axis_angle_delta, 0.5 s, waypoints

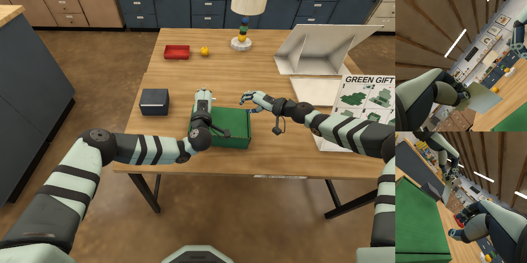R 650 -188 141, 40 47 -79, 49 62 62, 26, tips 13 20 105, 18 58 105, 3 59 105, -11 59 102. L 639 -33 198, 82 -5 -57, -57 4 -82, 0, tips 13 -33 104, 17 -43 106, 3 -45 105, -10 -41 102. Base. Head 0 53. Camera 130 -2 667, 60 0 -80, 0 -100 0

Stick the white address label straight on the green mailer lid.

right position: 0.0 0.0 0.0; rotation: -0.72 -0.14 -0.68 0.1; thumb: 0.0 0.0 0.0; index: 0.0 0.1 0.1; middle: 0.0 -0.1 0.0; ring: 0.0 0.0 0.0
left position: -2.1 -7.9 0.1; rotation: 0.20 -0.11 -0.97 3.3; thumb: 0.1 -0.3 -0.1; index: 0.0 0.2 -0.1; middle: 0.0 0.0 0.0; ring: 0.0 0.0 0.0
base: 0.0 0.0 0.0
